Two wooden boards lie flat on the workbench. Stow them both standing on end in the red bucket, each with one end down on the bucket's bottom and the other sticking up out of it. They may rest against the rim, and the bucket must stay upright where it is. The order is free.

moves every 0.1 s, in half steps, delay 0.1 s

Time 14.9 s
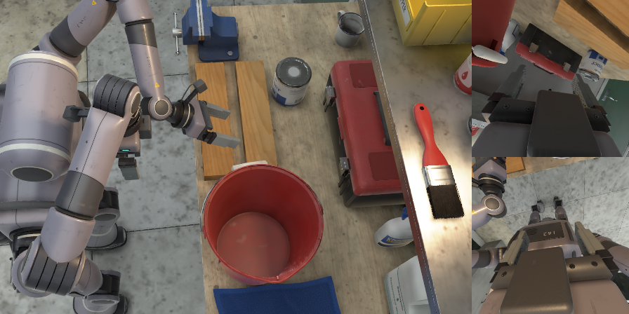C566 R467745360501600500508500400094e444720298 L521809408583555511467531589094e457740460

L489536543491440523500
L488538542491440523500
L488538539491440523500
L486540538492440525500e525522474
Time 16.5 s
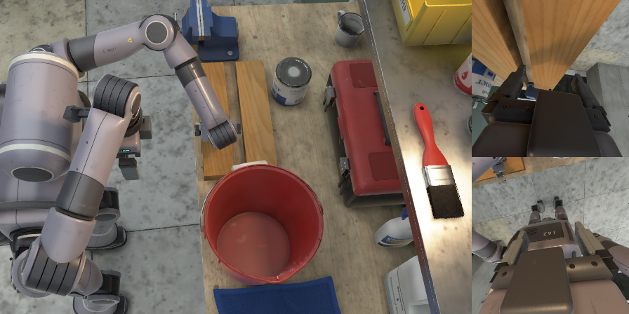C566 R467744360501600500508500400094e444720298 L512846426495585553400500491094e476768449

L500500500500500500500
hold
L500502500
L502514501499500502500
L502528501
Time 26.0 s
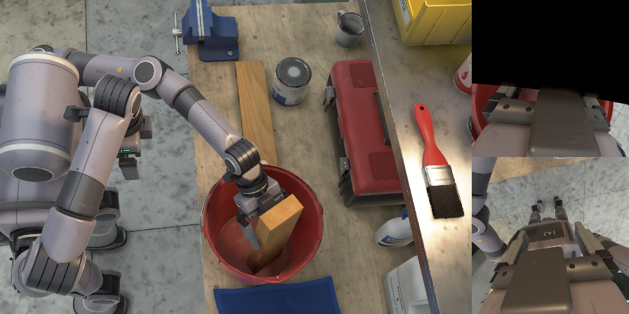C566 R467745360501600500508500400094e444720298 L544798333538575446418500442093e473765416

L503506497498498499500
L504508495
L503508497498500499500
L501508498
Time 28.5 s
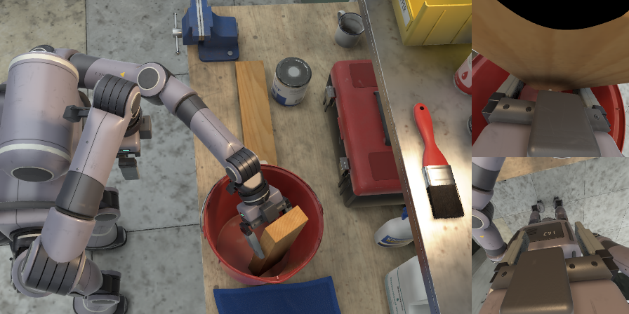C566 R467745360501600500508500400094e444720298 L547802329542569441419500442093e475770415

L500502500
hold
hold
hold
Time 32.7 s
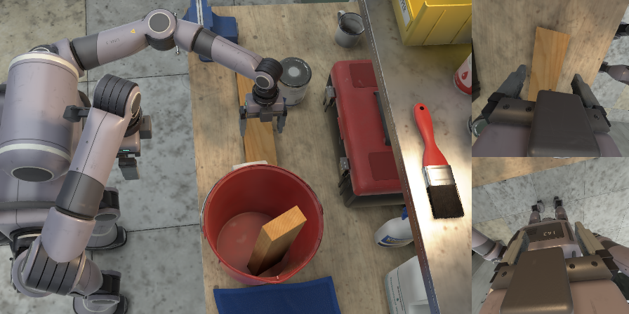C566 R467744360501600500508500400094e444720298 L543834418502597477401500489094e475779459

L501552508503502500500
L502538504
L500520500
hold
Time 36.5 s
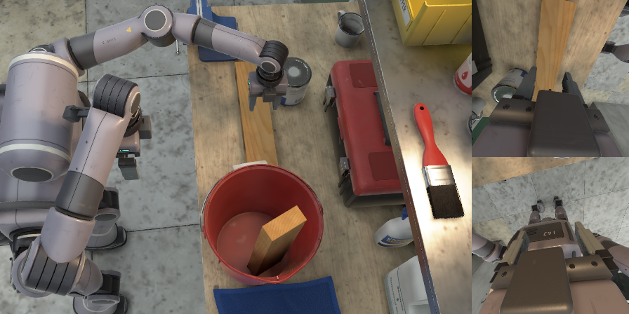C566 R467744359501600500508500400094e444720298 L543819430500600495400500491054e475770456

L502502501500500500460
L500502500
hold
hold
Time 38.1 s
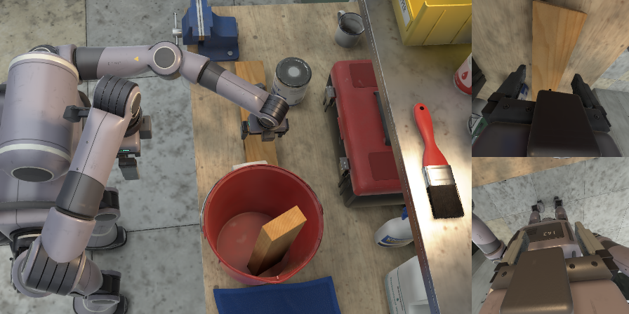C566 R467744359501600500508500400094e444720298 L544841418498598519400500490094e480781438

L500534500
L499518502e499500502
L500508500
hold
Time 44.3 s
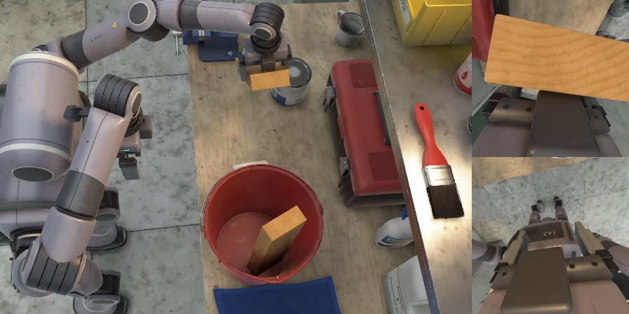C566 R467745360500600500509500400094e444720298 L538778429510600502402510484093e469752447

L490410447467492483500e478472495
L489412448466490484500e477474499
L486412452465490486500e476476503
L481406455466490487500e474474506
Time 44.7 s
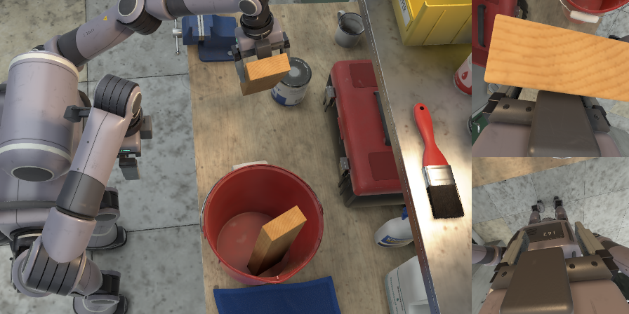C566 R467745360500600500508500400094e444720298 L536757416523594475405516473093e464744447

L475400455466490487500e471474510
L466398453466490487500e467474514
L460396451465488489500e465474517
L454400446467488490500e463476519
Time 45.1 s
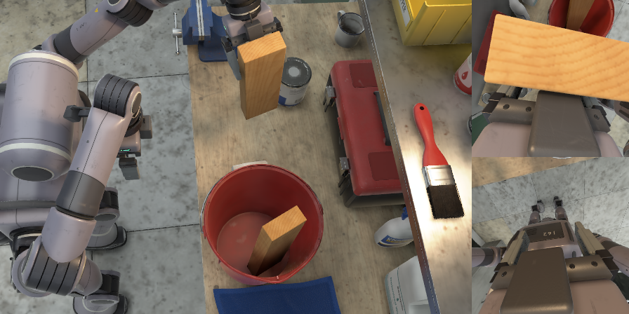C566 R467745360500600500508500400094e444720298 L531740408532584457408516464093e460739448

L452408436467490490500e465478520
L458428417465490492500e471488522
L467452406464490496500e480496520
L478484408470492498500e492504519
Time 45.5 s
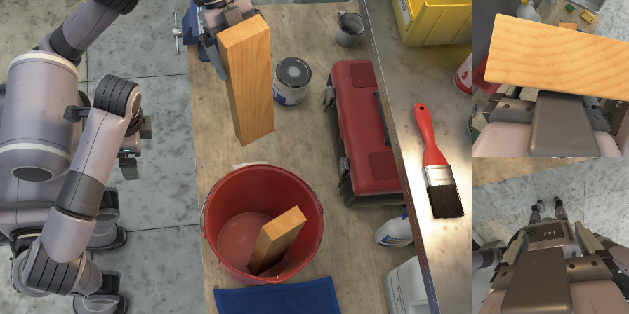C566 R467745360501600500508500400094e444720298 L521722394541569440413511453093e454735452

L488508424479496500500e499510517
L496518446486498501500e504512511
L500516466490498502500e504510508
L503508484e499508507
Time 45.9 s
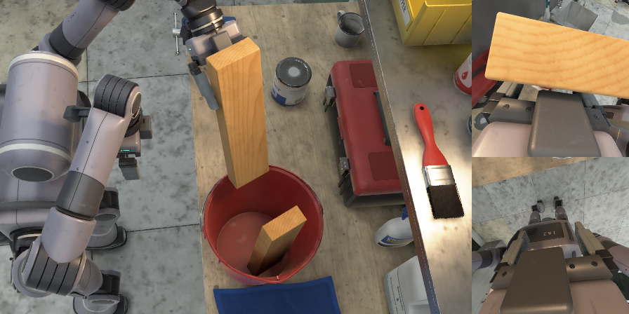C566 R467745360501600500508500400094e444720298 L518722378543558431414502449093e454735455

L501502496e498504506
Le497502503
L499496502498500499500
L499498502497500497500
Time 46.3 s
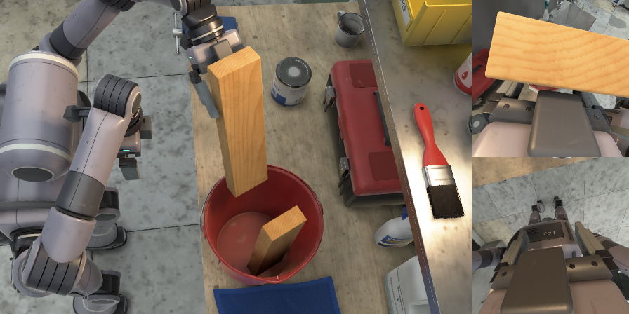C566 R467745360501600500508500400094e444720298 L518723375543558430415501448093e454736455

L494514495496500499500
L489536491
L494568485500500503500
L504594483503500503500e509522526
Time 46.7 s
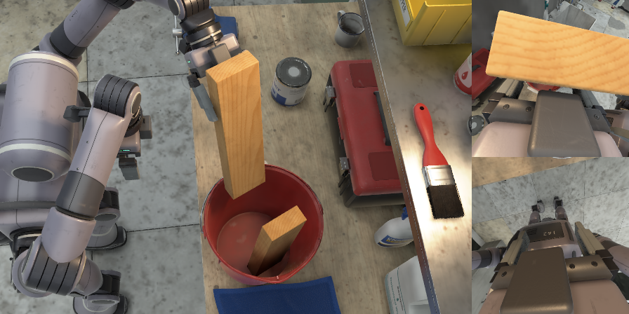C566 R467745360501600500508500400094e444720298 L517729374543557430415500448093e455738460

L513608475506500505500e515522513
L517608467508500506500e521520497
L522600458509500505500e528520479
L526598454509500505500e533520465
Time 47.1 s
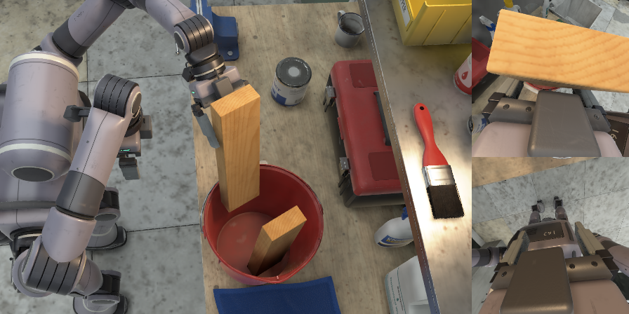C566 R467744360501600500508500400094e444720298 L520751368541562433415499447093e459743460

L530592449510500506500e536520452
L534590445512500508500e539522439
L535584440510500506500e539526429
L536580439510500506500e536532420
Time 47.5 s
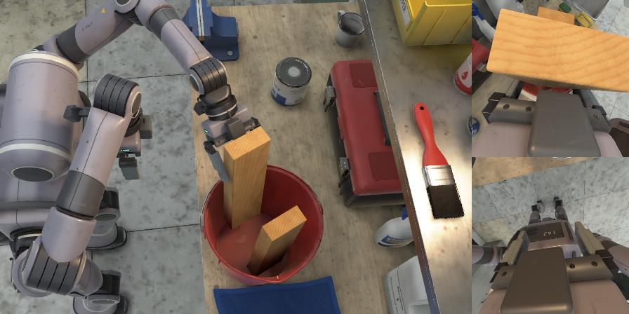C566 R467744360501600500509500400094e444720298 L526769359538568438415500447093e465746451

L535566443509500505500e530532421
L530554449509500505500e522530424
L524540460505500504500e515526439
L517528470503500503500
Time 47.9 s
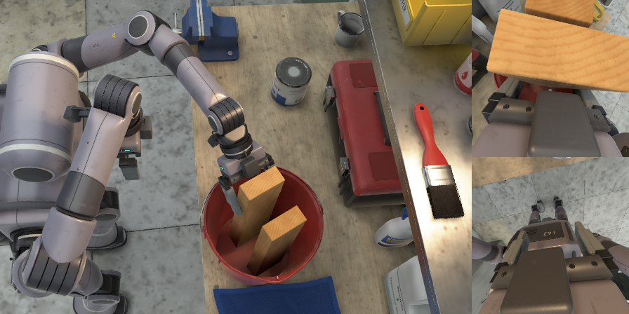C566 R467745360501600500508500400094e444720298 L534785345534575444415500447093e472755432

L510512485
hold
L499496502500500500500
hold
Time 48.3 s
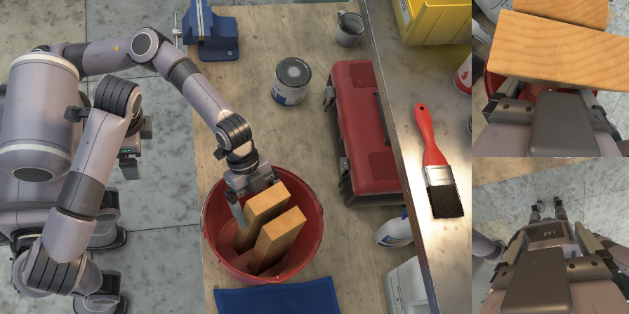C566 R467745359501600500508500400094e444721298 L536789342534576444415499447093e472756429

hold
hold
hold
L499498502
L502502501498500499500
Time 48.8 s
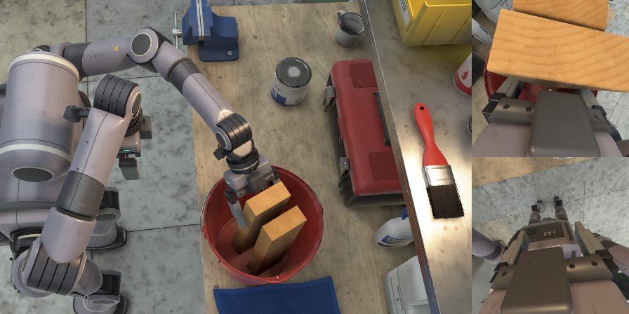C566 R467745360501600500508500400094e444721298 L536789342534576445415499447093e472756428

L503506500
L504508498497500497500
L503508497
L503508497497500497500
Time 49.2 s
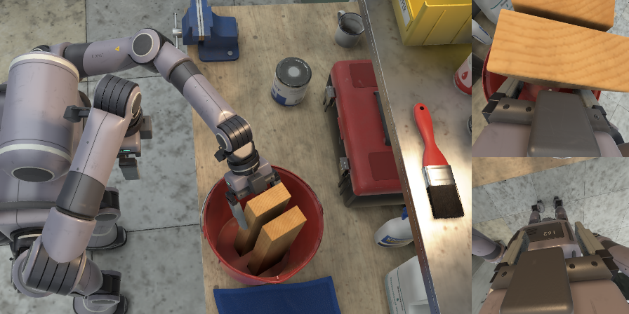C566 R467745360501600500508500400094e444721298 L537791342535575444415500447093e473757429

L501506498
L501508498
L500508500
L500508500
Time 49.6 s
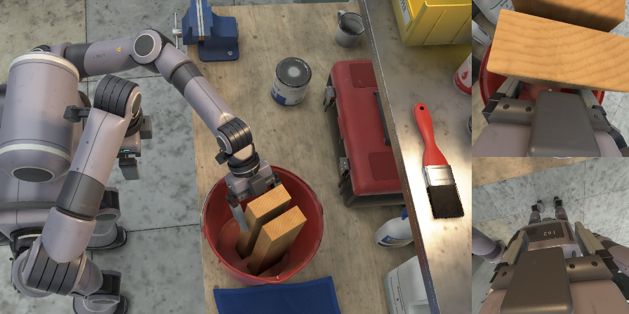C566 R467745360501600500508500400094e444721298 L538793341535574443415500447093e473759429

L499508502498500499500
L499508502
L500496500
hold
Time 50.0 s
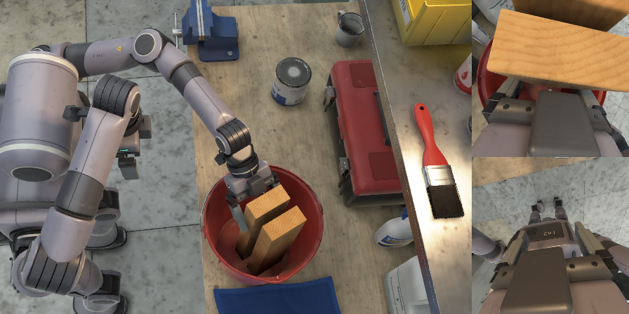C566 R467744360501600500508500400094e444720298 L537794342536574443415500447093e474759430

hold
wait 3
L500500500500500500510
hold
L499496502
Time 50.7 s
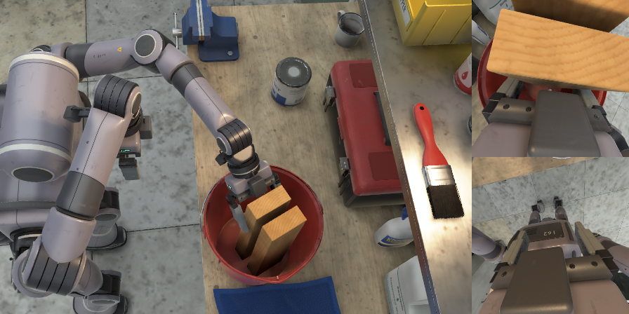C566 R467744360501600500508500400094e444721298 L538794341535574443415500447093e474759430

L497488503
L495476506
L492464509
L491454514
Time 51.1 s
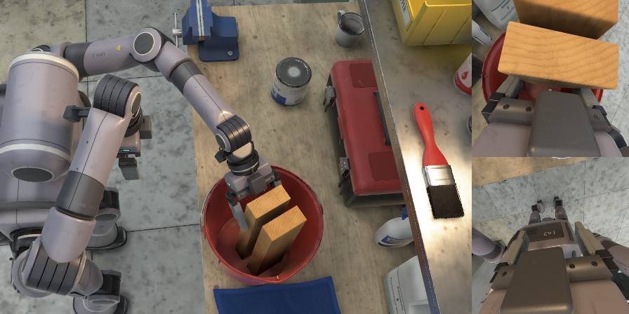C566 R467744360501600500508500400094e444720298 L537790342535574443415500447094e473758430

L489438519
L483426530e479462522
L473430545
L465442557
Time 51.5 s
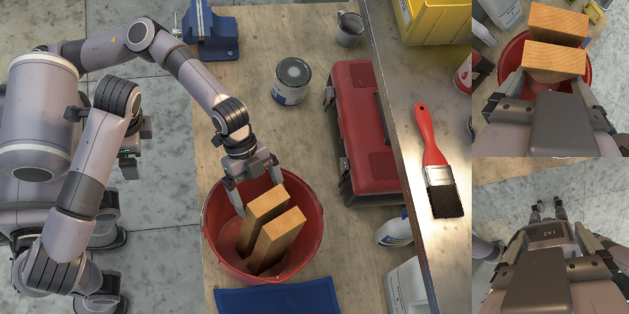C566 R467745360501600500508500400094e444721298 L534777347535574443415500447094e471753433

L460454566
L459462567
L464472556
L474482541e479486543
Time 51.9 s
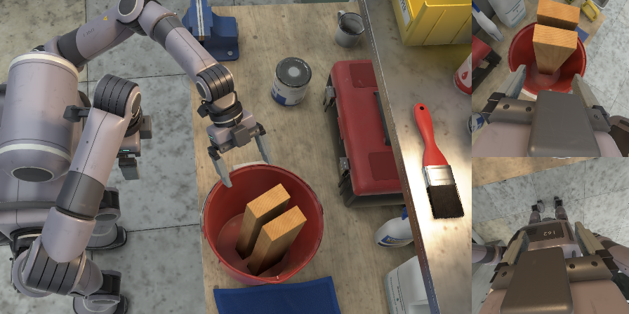C566 R467745360501600500508500400094e444721298 L526768361536574443415500447094e466746447

L488492521
L496498507
hold
hold
hold
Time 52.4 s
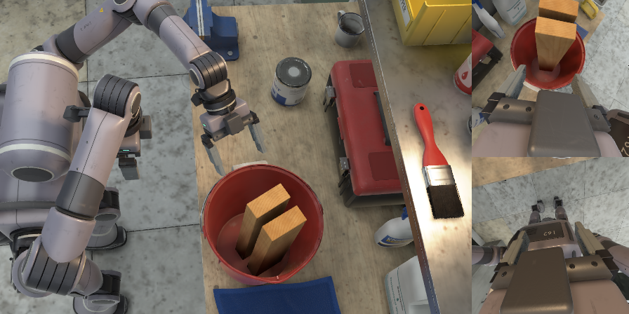C566 R467745360501600500508500400094e444721298 L523766364535574443415500447094e463745453

hold
hold
L501500498
hold
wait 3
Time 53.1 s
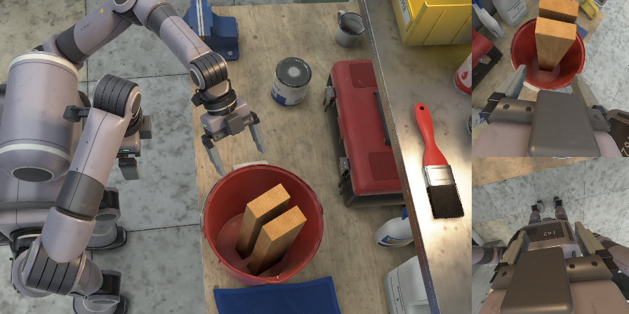C566 R467745360501600500508500400094e444721298 L523766364535574443415500447094e463745452

hold
hold
hold
hold
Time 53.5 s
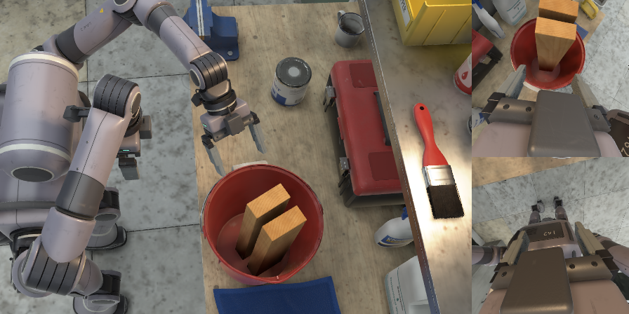C566 R467745360501600500508500400094e444721298 L523766364535574443415500447094e463745452

done
